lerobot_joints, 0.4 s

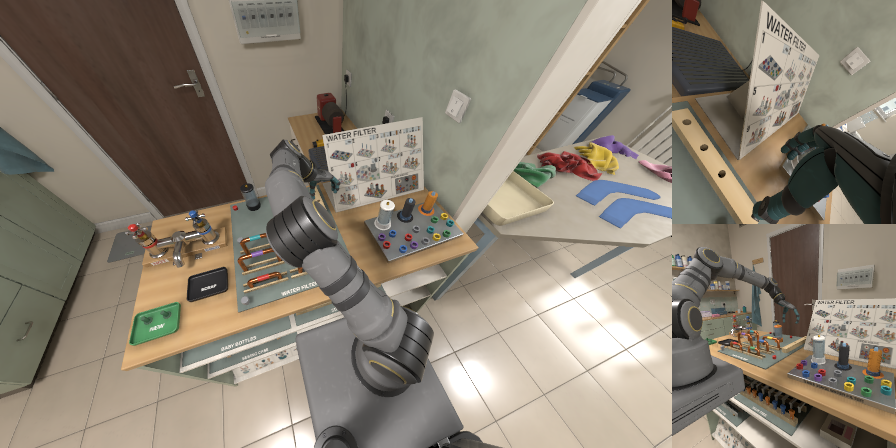R joints -42 45 -48 77 -6 66 87, 561 -9 1015, 0 -1 -100, 17 -99 1, 66, tips 12 0 105, 18 78 106, 3 78 105. Torso joints 577. Base. Head -19 51. Camera 12 135 1543, 60 -20 -78, -32 -95 0
{"j1.pos": -41.7, "j2.pos": 44.8, "j3.pos": -47.9, "j4.pos": 76.7, "j5.pos": -6.1, "j6.pos": 66.3, "j7.pos": 87.3, "grip.pos": 81, "thumb_x.pos": 12.4, "thumb_y.pos": 0.2, "thumb_z.pos": 104.5, "index_x.pos": 17.6, "index_y.pos": 78.2, "index_z.pos": 105.5, "middle_x.pos": 3.2, "middle_y.pos": 78.5, "middle_z.pos": 105.5, "t1.pos": 577.0, "forward.pos": 0.0, "left.pos": 0.0, "turn_left.pos": 0.0, "pan.pos": -18.9, "tilt.pos": 51.0}

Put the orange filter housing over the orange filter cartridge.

{"j1.pos": -42.9, "j2.pos": 47.9, "j3.pos": -42.1, "j4.pos": 69.4, "j5.pos": -6.9, "j6.pos": 62.0, "j7.pos": 79.7, "grip.pos": 81, "thumb_x.pos": 12.6, "thumb_y.pos": -0.1, "thumb_z.pos": 104.5, "index_x.pos": 18.0, "index_y.pos": 78.7, "index_z.pos": 105.4, "middle_x.pos": 3.2, "middle_y.pos": 78.7, "middle_z.pos": 105.5, "t1.pos": 577.0, "forward.pos": 0.0, "left.pos": 0.0, "turn_left.pos": 0.0, "pan.pos": -18.9, "tilt.pos": 51.0}
